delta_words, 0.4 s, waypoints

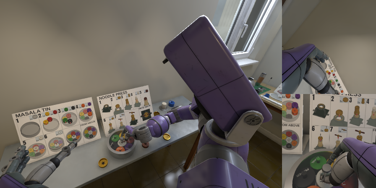R -76 709 547, -50 87 -4, -19 -6 98, 14, tips 18 25 124, 16 63 125, 6 45 63, -10 43 55. L -209 298 190, -8 18 98, 99 -10 10, 96, tips 15 12 123, 21 -106 124, 4 -106 125, -13 -107 122. Base. Camera 1631, 3 55 84, 100 -6 0

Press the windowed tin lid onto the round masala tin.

R right 1 up 23 open 21t497486500i499516500m500499507r500497507 L right 0 B500500500
